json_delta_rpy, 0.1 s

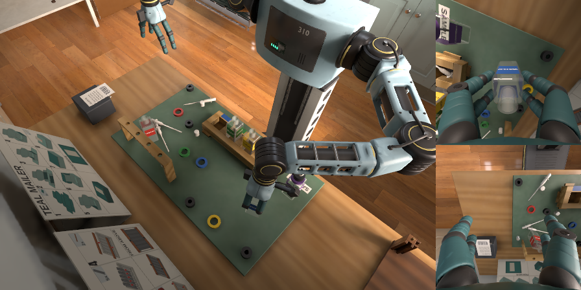R 343 -395 1075, 0 0 -100, 0 100 0, 112, tips 19 -66 131, 19 66 131, -19 66 131, -19 -66 131. L 496 222 944, 0 0 -100, 94 34 0, 40, tips 19 27 130, 19 -29 131, -19 -29 131, -19 28 130. Base. Camera 793 360 1659, -40 -40 -83, -71 70 1

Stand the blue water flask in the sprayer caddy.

{"right": {"position": {"x": 0.1, "y": -0.4, "z": -0.2}}, "left": {"position": {"x": -7.0, "y": -22.7, "z": 10.6}, "rotation": {"roll": -0.1, "pitch": 0.1, "yaw": -1.4}, "grip": 0.23}}
